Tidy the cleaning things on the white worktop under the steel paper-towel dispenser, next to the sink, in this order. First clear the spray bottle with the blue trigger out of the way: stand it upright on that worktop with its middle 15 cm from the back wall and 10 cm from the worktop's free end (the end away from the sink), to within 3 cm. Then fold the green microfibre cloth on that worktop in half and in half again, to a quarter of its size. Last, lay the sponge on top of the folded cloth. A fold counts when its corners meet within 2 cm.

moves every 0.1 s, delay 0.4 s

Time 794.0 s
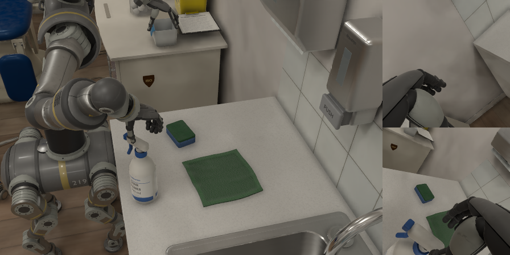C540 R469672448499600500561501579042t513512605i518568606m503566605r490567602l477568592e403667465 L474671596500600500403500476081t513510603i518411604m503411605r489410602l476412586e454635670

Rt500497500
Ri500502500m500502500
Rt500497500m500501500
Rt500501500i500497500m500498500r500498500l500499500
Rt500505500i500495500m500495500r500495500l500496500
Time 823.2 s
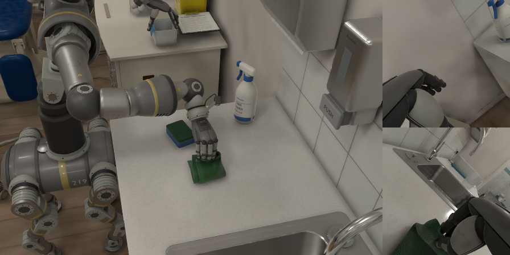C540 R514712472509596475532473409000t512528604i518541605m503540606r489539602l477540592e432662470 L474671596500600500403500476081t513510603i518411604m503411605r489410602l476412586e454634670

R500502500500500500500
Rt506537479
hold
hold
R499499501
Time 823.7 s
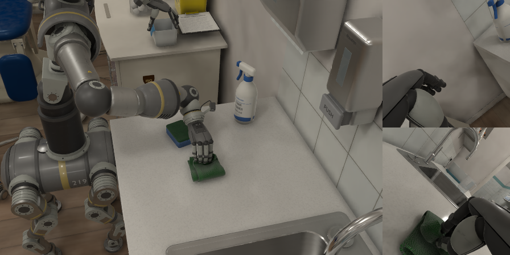C540 R513719476512594467531465412000t512528604i518541605m503541606r489539602l477540592e436661472 L474671596500600500403500476081t513510603i518411604m503411605r489410602l476412586e454634670

R498498503
R498499503
R499501502
R499502501
hold
hold
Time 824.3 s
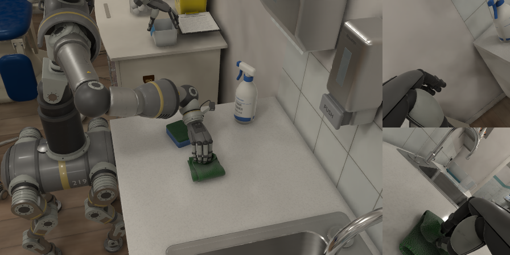C540 R512719477512594468531466412000t512529604i518541605m503541606r489539602l477540592e436661471 L474671596500600500403500476081t513510603i518411604m503411605r489410602l476412586e454634670

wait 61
Rt505537480
Rt504531486i497484492m501493496r499505502l498504501
R500500501t501503500i500510502m500517502r497525505l495522502
Rt501473502i501533503m500540501r497542502l498539497
Rt501462500i500543499m499542499r500538499l501535495
Rt500462498i498535497m502528498r503523497l503523494
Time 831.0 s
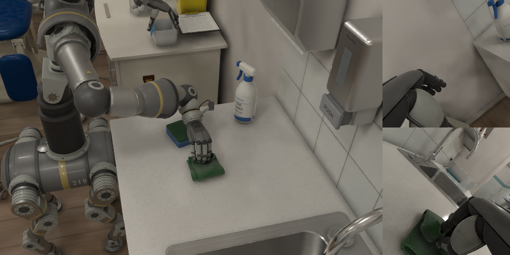C540 R512719477512594468531466412000t512529604i519542605m502541606r489539602l476541592e436661471 L474671596500600500403500476081t513510603i518411604m503411605r489410602l476412586e454634670

Rt500480497i498519496m502514497r503512497l502512495
Rt500493498i499506498r502507498l502506497
Rl502503498
hold
hold
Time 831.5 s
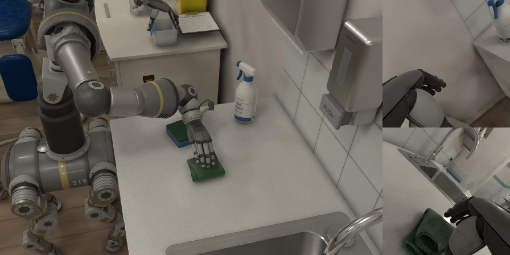C540 R512719477512594468531466412081t513492604i518587605m503585606r489585604l475584588e436661472 L474671596500600500403500476081t513510603i518411604m503411605r489410602l476412586e454634670

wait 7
R500500501
hold
R499500501
R497497506502500501500
R495492513505500502500
R495486516508500503500
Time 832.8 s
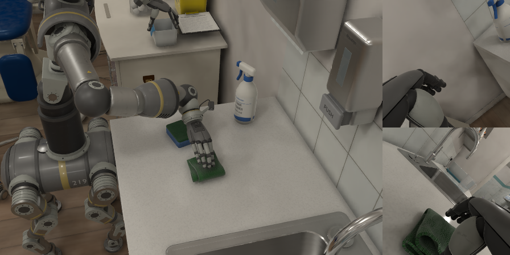C540 R512719477512594468531466412081t513490603i517585605m503588605r490589603l477585587e436661472 L474671596500600500403500476081t513510603i518411604m503411605r489410602l476412586e454634670

R496482514511500504500
R496478511512498504500
R496476508512495504500
R496481507509490504500
R495492508504486503500
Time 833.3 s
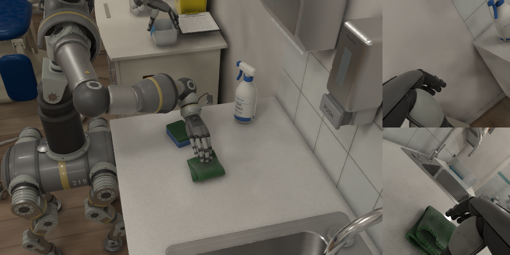C540 R510715483508597476532475409081t513490603i517585605m503588605r490589603l477585587e434660471 L474671596500600500403500476081t513510603i518411604m503411605r489410602l476412586e454634670

R494500509501483502500
R494501509500482501500
R493500508500482501500
R493501508500483501500e483510496
R494501509501483501500e484507497
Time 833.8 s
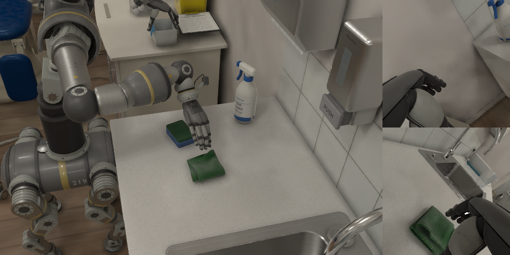C540 R507706489503600492549492413081t513490603i517585605m503588605r490589603l477585587e426665468 L474671596500600500403500476081t513510603i518411604m503411605r489410602l476412586e454635670

R494501510501482501500
R494501509500482501500
R494501508500483501500
R494501509501483501500
R494501509501482501500
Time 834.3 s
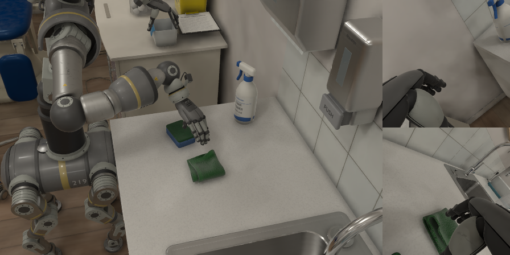C540 R504707494504600494576494435081t513490603i517585605m503588605r490589603l477585587e417671466 L474671596500600500403499476081t513510603i518411604m503411605r489410602l476412586e454635670

R493501509501482501500
R493500509501482501500
R494500509500482501500
R495501509500483501500
R494501509501483501500
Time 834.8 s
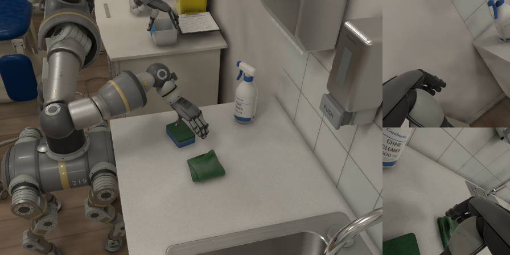C540 R500707499503600496594495465081t513490603i517585605m503588605r490589603l477585587e409676466 L474671596500600500403500476081t513510603i518411604m503411605r489410602l476412586e454635670

R494501508501482501500e492501500
R494501508500482501500
R493501509500483501500
R494501509501483501500
R494501509501482501500
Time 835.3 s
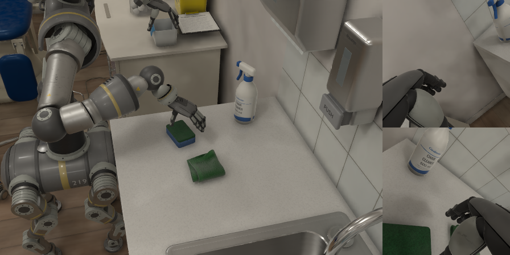C540 R497708504503600498600497498081t513490603i517585605m503588605r490589603l477585587e404679467 L474671596500600500403500476081t513510603i518411604m503411605r489410602l476412586e454635670

R494501509500483501500
R494502508500484501500
R496506506500487501500
R498511504500492501500
R499511502500496501500
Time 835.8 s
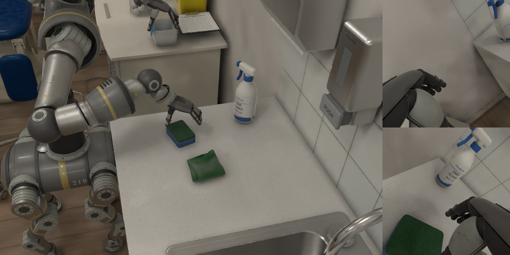C540 R493708509501600499595499532081t513490603i517585605m503588605r490589603l477585587e402680467 L474671596500600500403500476081t513510603i518411604m503411605r489410602l476412586e454635670

hold
hold
R499501500t500502501i500502500l499500500
R499507503500499500500t500504501i500499500m500497500r500497500l499499500
R499513505t500507502i501500500m500499500r500496500e499497499
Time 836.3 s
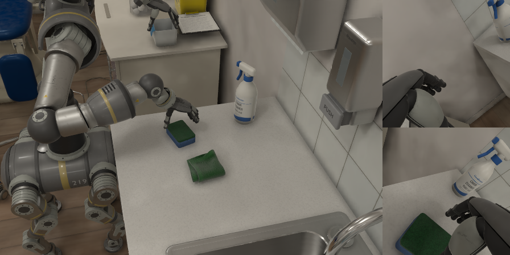C540 R491712511500600499588501548081t513490603i517585605m503588605r490589603l477585587e402680467 L474671596500600500403500476081t513510603i518411604m503411605r489410602l476412586e454635670

R499516504500499500500t500515502i500496501m500498500
R499515502t500501500i500499500m500498500r500499500
R500514501t500503501i500496501
R500513500t499493499i500501500m500498500
R500508500
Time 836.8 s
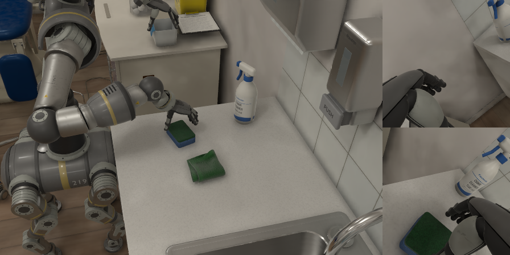C540 R491716512500600499587501549078t513495605i518585605m503587605r490585603l477582589e401680467 L474671596500600500403500476081t513510603i518411604m503411605r489410602l476412586e454635670

Rt500496499
hold
hold
Rt500502500m500497500r500498500l500496502
Rt500506500i500497500m500493500r500494500l500493503
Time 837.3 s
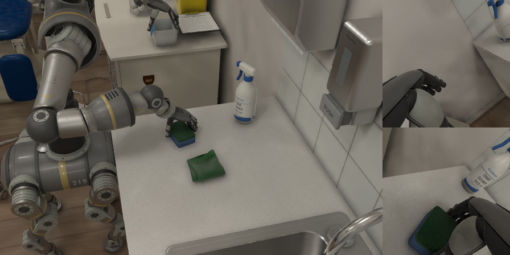C540 R491722513500600499587501549076t512495605i518584606m503584605r490585603l477581589e401680467 L474671596500600500403500476081t513510603i518411604m503411605r489410602l476412586e454635670

Rt500509500i500493500m500491500r500491500
Rt500510500i500492499m500489500r500490500l500495501
Rt500509500i500492499m500495500r500490500l500496500
Rt500503500i500492500m500495500r500496500
Rt499503500i500496500m500495500r500496500
Rt499504500i500496500
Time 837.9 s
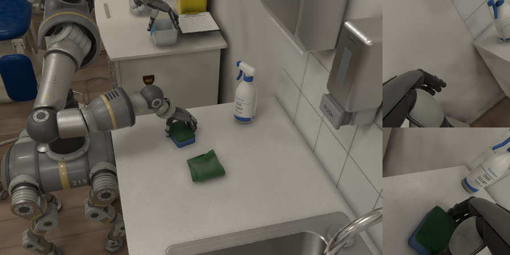C540 R491722513500600499587500549063t513502605i518578606m503577605r490578603l477575592e401680467 L474671596500600500403500476081t513510603i518411604m503411605r489410602l476412586e454635670

hold
Rt500504500i500497500
Rt500504500
hold
Rt500505500
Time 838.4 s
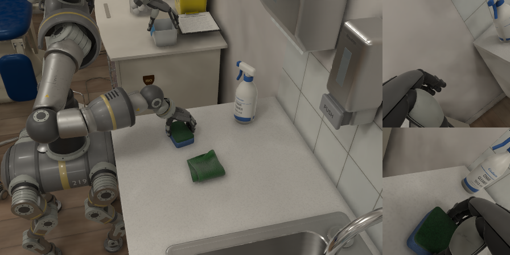C540 R491722513500600499587500549055t513504605i518571605m503571606r490570603l477572592e401680467 L474671596500600500403500476081t513510603i518411604m503411605r489410602l476412586e454635670

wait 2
Rt500506500i500497500r500498500l500498500
Rt501521498i500490499m500494499r500495500l500495500
Rt502534494i500483498m500490498
R500494500t502533492i500482497m500489498r500494499l500495500
R500482500t500522495i500486498m500490499r500492499l500493500
R502472495t499511497i500490498m500491499r500489500l500491500
R507468487500501500500t499505499i500493499r500490500l500492500
R514474476500503500500t498504500m500495500r500492500l501494500
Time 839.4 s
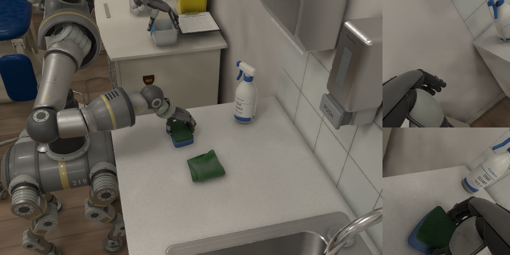C540 R491722513500600499587501549035t514518604i518564605m503566605r490568603l477567592e401680467 L474671596500600500403500476081t513510603i518411604m503411605r489410602l476412586e454635670

R520487465500505500500t498504500i500496500m500497500
R523496458500506500500t498505499e509492498
R524498457500506500500t498506499i500497500r500496499
R523499458500506500500t498506499m500498500
R522499459500505500500t499506500i500497500
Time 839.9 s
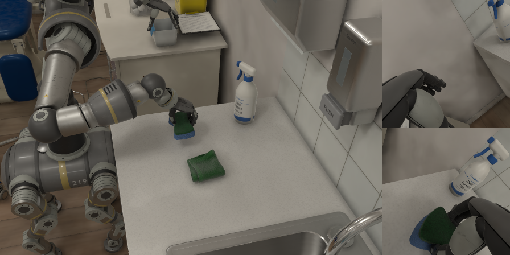C540 R495708505500600499589500546032t515515605i518561605m503560605r489558603l477557592e404679467 L474671596500600500403500476081t513510603i518411604m503411605r489410602l476412586e454635670

R519501464500504500500
R514505473499504500500i500497499
R509509483t498508499m500499499
R505513491500501499500
R502515496500501499500
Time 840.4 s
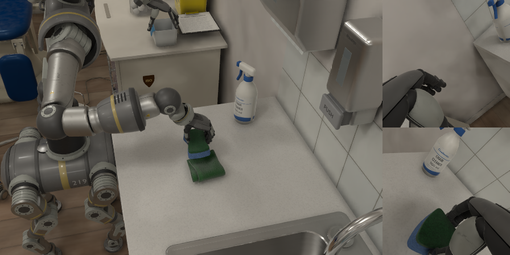C540 R508707482500600500593500537039t514510605i518562606m503560606r489557603l477557592e411675466 L474671596500600500403500476081t513510603i518411604m503411605r489410602l476412586e454635670

R501515499
R500511500
R500505500i500497500
hold
hold
